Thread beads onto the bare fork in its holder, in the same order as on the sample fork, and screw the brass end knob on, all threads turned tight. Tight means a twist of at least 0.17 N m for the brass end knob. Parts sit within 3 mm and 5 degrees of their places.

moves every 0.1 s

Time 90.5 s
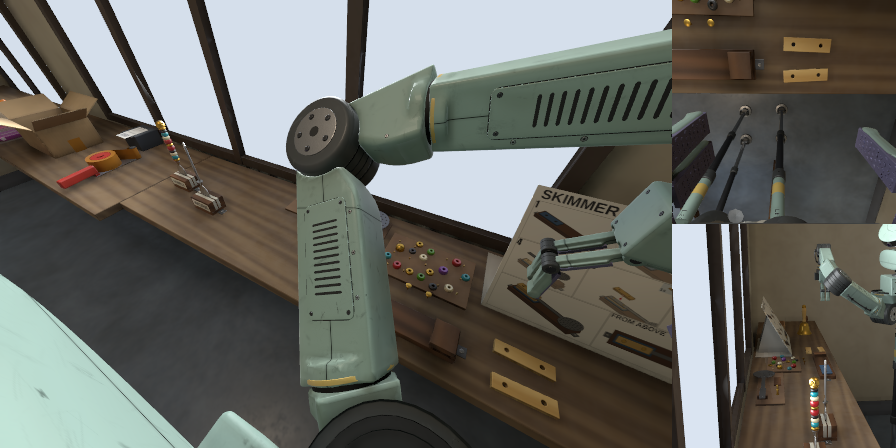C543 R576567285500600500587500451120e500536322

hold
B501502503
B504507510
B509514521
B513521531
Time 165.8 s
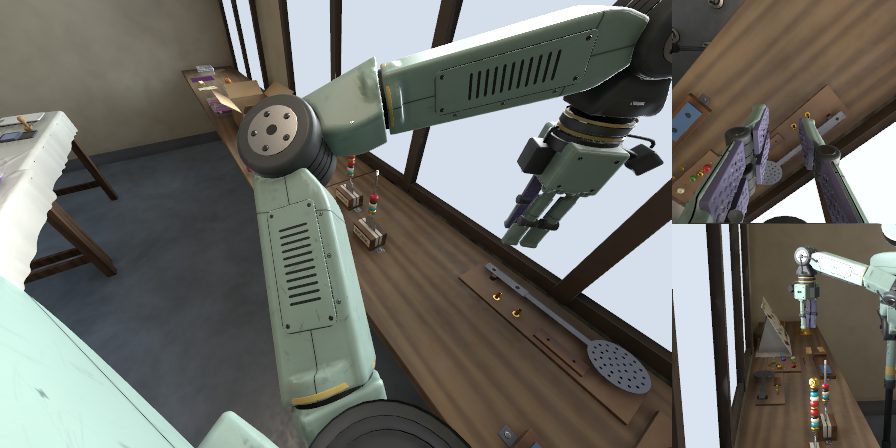C543 R572567319500600501522499598028e487535318

R538503447499513500500e541497507
R539503447499513499500e548505510
R538502448499513499500e549502506
R538502448499513500500e554503503
R538503448499512500500e558506500
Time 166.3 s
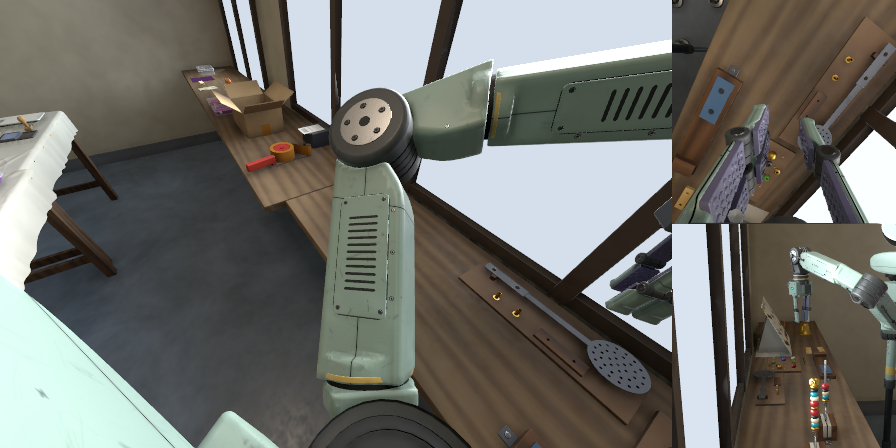C543 R595568288499600500547500588028e513534321

R539503448499513499500e557502493
R537502449500513499500e552496485
R538502447500513499500e558502482
R537502449500512499500e559509481
R537504449499513499500e555507475
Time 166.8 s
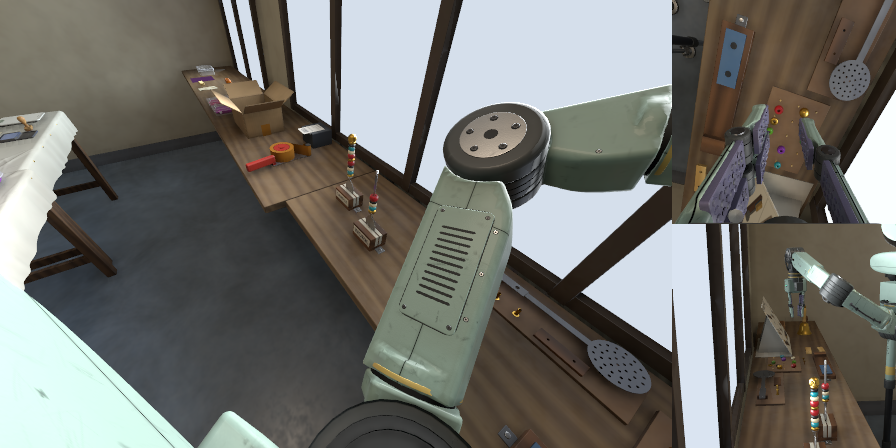C543 R616569259499600500567500574028e546536313

R537507450499513499500e549503470
R535513452500513499500
R528530463500513499500
R518547476499512499500
R510559489499513499500
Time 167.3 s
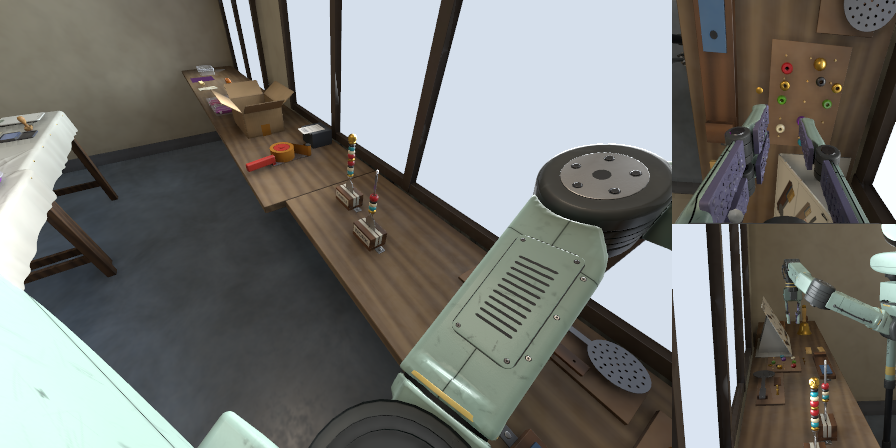C543 R630582240499600500582500558028e567541301

R503562498500512499500
R500563501499510499500
R500560501499508499500
R500551501
R499540500
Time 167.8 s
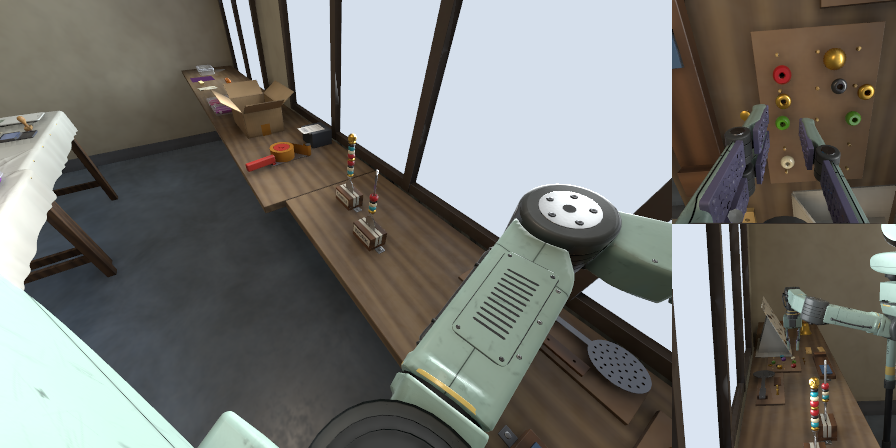C543 R631616239500600500590500543028e570556306

R499531500500500500500
R500522500
R500511500
hold
R500500501
hold
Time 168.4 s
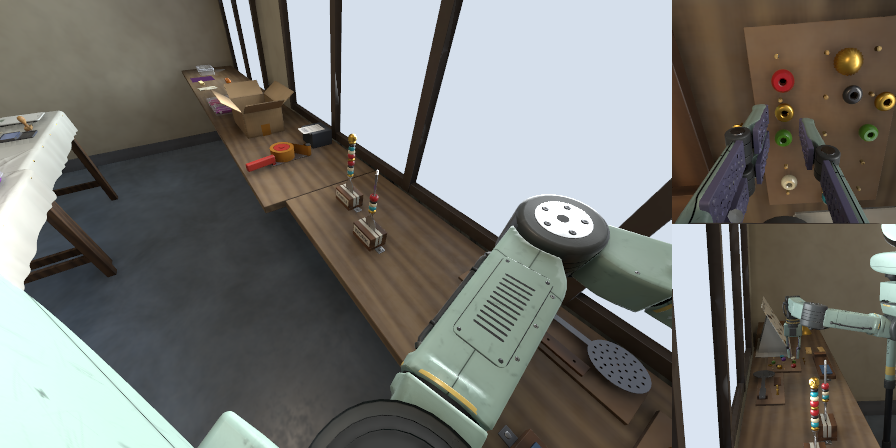C543 R631624239500600500590500543028e571561307

hold
hold
R501508500500501500500
R501517500500502500500
R501519500500502500500
R500515500
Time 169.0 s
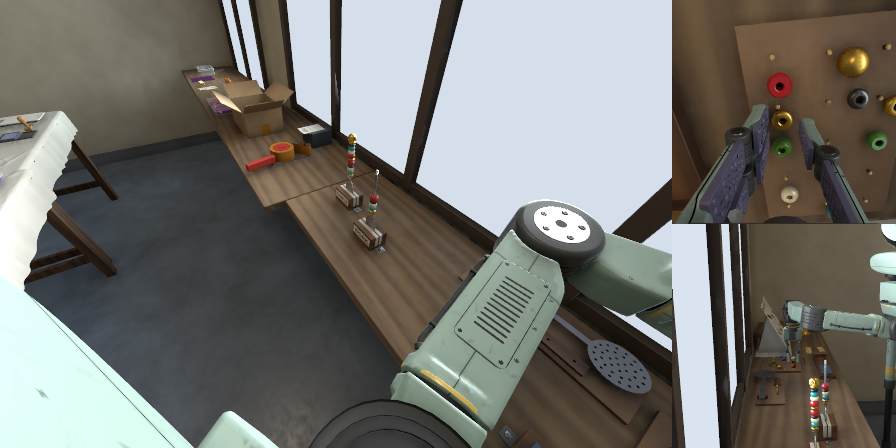C543 R631629239500600500591500541028e572564307

R499510500
R500506500500500500485
hold
R500501500
hold
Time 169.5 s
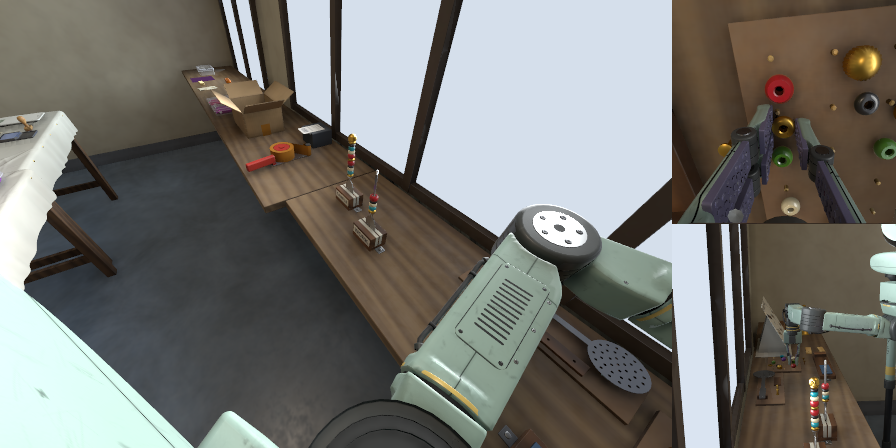C543 R631633239500600500591500541020e572566307

hold
hold
R500499500500500500490
R500490500
R500478500
R498467503
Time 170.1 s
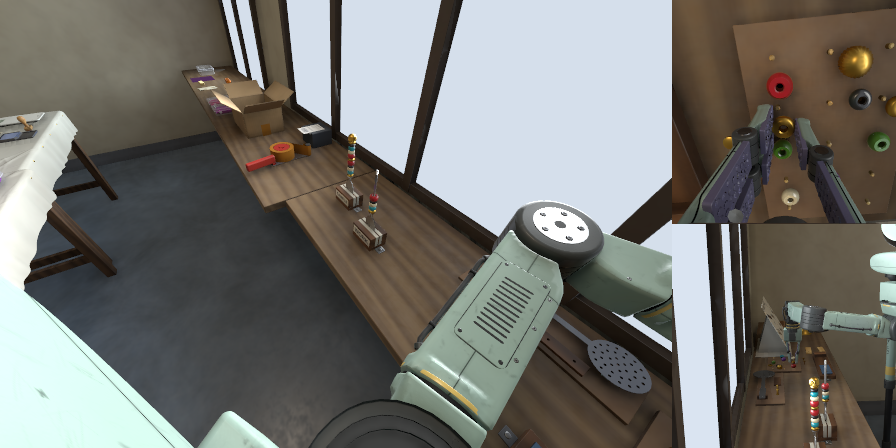C543 R631628239500600500591500541019e571563307

R494461508
R485460521
R475462535e466487524
R467470545
R464478550
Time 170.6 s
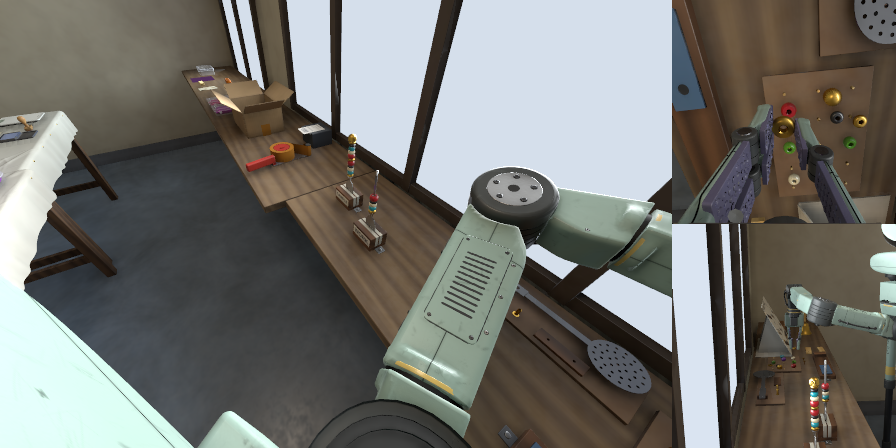C543 R621608253501600500591499541019e556555317

R463482551
R462482553500499501500
R462482552
R463483551
R462483553e440492508
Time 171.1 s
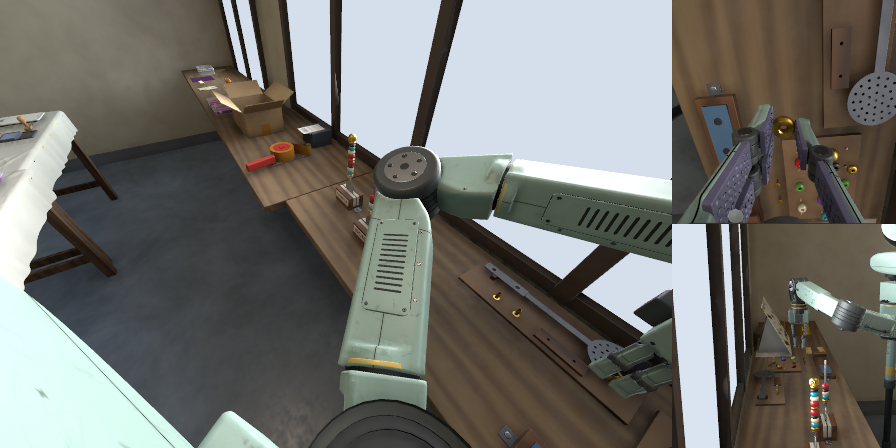C543 R600598281501600499591499542019e525555329

R462483553e439489503
R463482551e445496500
R463483551501499501500e447489493
R463483553e449489490
R463482552e455495490
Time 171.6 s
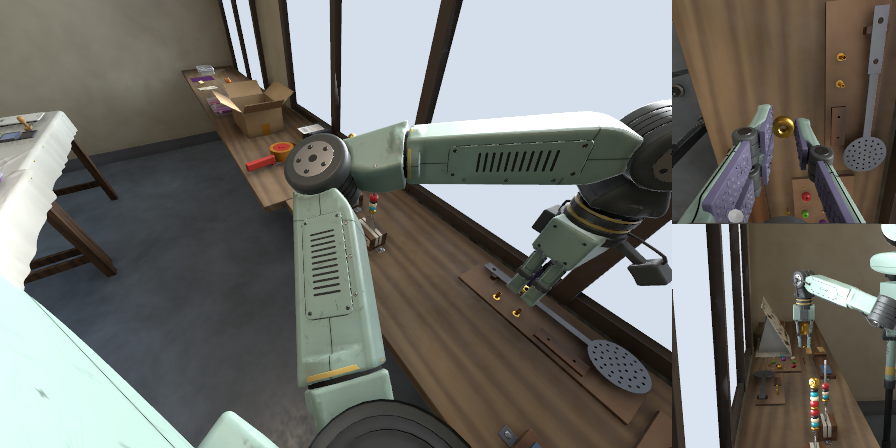C543 R580588310501600500590500543019e494550327

R463483551e459490486
R462482553e463491486
R462482553e471499490
R463483552500499500500e476494488
R463483551e480487485
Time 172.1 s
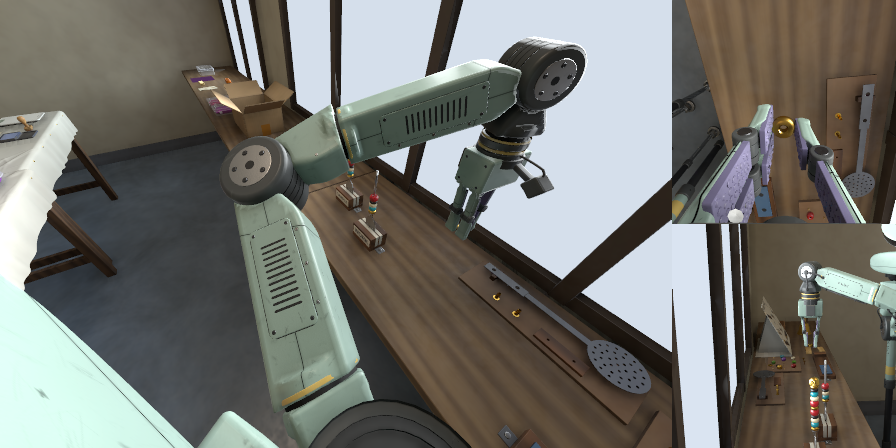C543 R559578337501600499590500543019e475547320

R462482552501499501500e486491489
R463483552e493497495
R464485552
R464487551
R465490549
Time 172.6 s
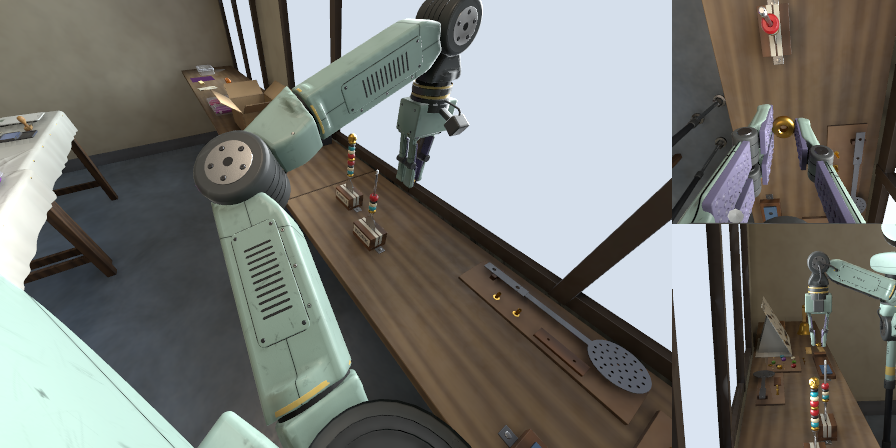C543 R538569365501600499590500544019e471545317

R470495543
R476499535
R483502526
R488502519
R494502510
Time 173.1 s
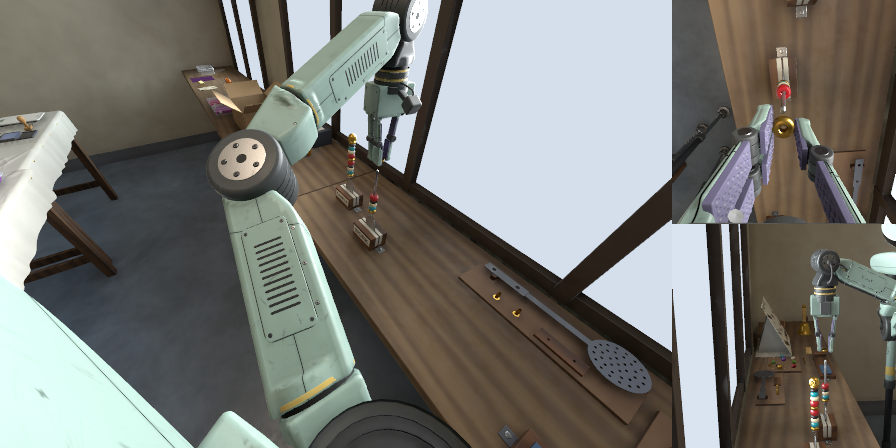C543 R526568382500600499590500544019e474545319

hold
hold
R501500500500499500500
hold
hold
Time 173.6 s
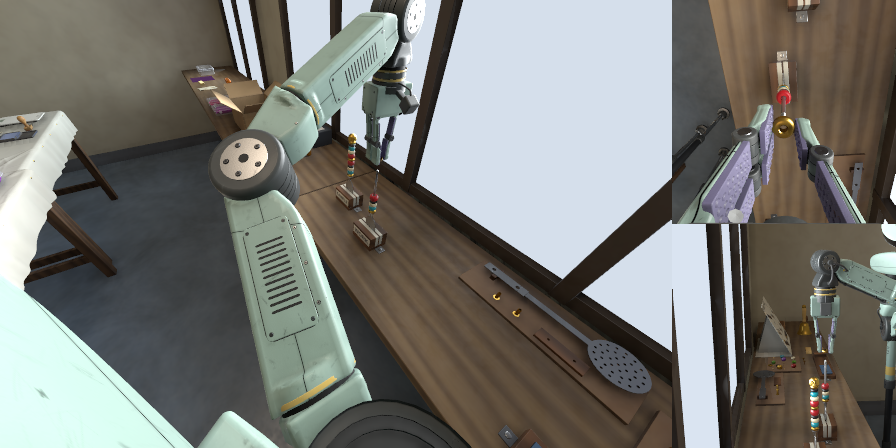C543 R525568383500600500589500545019e475545319

R501506498
R502511497
R501512498e493503498
R500511499e494499497
R500510499e495498497
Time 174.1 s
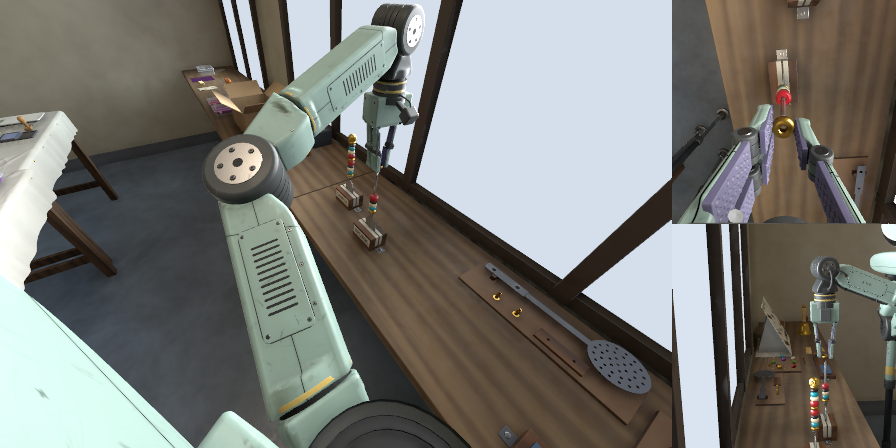C543 R526573382500600500589500545019e472546319

R500509500e496499497
R500511500e496501498
R500515500
R500522500
R500528500
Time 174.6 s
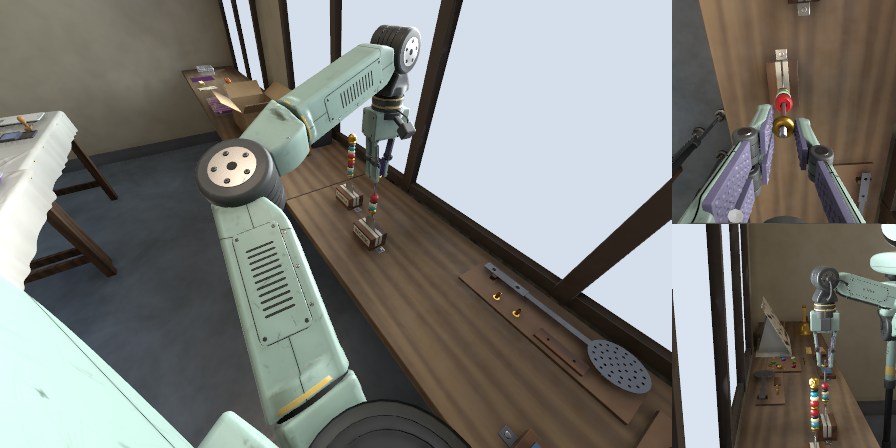C543 R526581382500600500590500545019e469548318

R500529500
R500525500
R500517500
R500510500500500500512
R499505500
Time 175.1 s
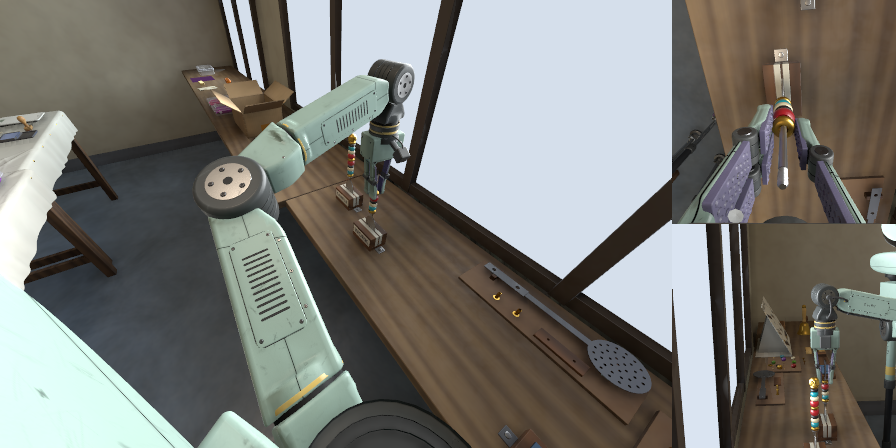C543 R526593382500600500590500545020e466554318

hold
hold
R501499500
hold
hold
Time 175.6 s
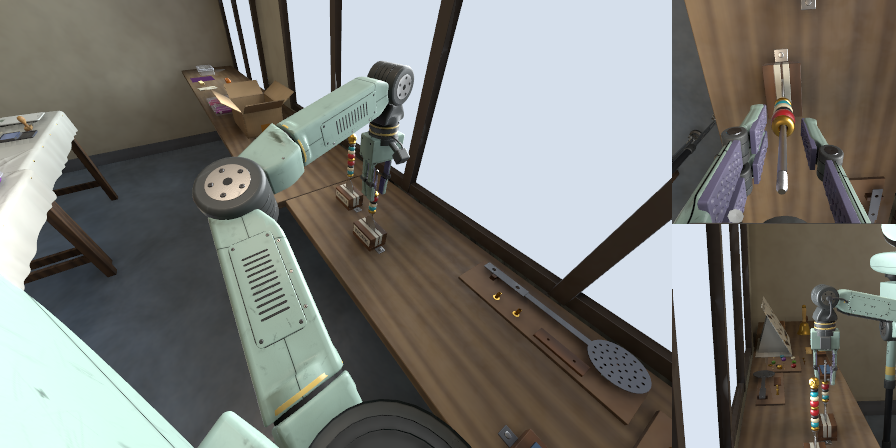C543 R526593382500600500590500545032e466554319

hold
R500487500
R500473500
R500460500
R501453498
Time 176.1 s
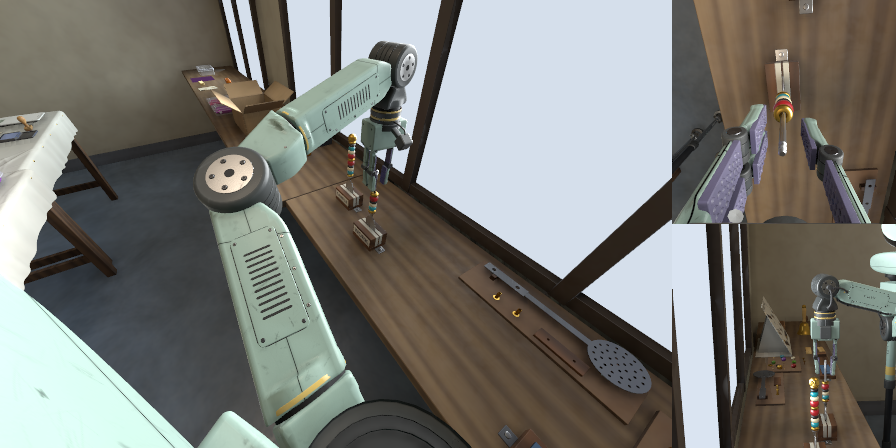C543 R526583382500600500589500545032e469549318

R509451488
R517456476
R528473462
R535493452
R537503449
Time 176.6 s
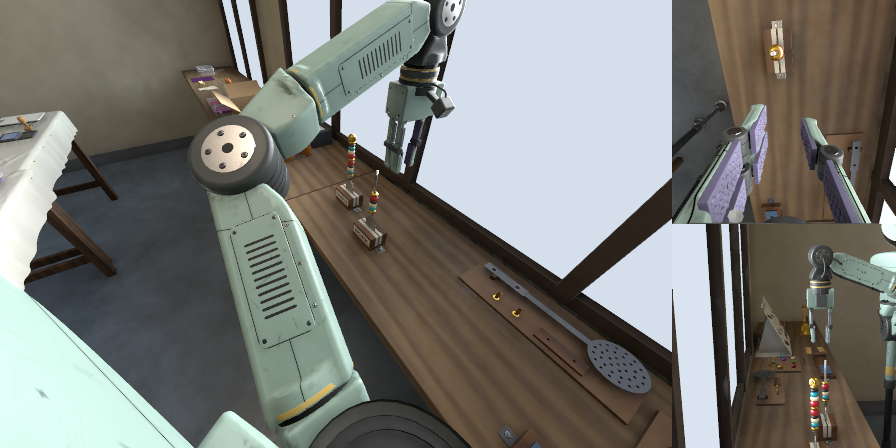C543 R537565367500600501590500544032e472539315

R537503449
R539503447499499499500
R539503448e510489498
R540503447
R538502447e520496506
